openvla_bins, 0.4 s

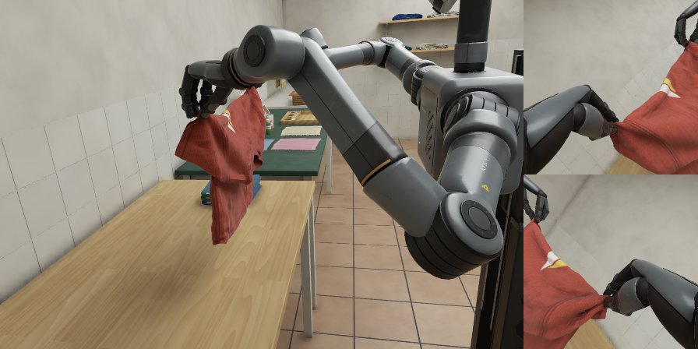R -28 -251 1087, -48 87 11, -82 -40 -41, 0, tips 16 41 124, 24 55 125, 6 53 125, -13 47 121. L -112 -123 737, -36 68 64, 65 68 -35, 0, tips 15 -41 124, 24 -52 125, 6 -52 125, -13 -48 121. Base. Camera 586, -7 -94 -33

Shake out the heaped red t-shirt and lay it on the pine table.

128 128 128 128 128 128 0 128 128 128 128 128 128 128 128 128 128 128 128 128 128 128 128 128 128 0 128 128 128 128 128 128 128 128 128 128 128 128 128 128 128
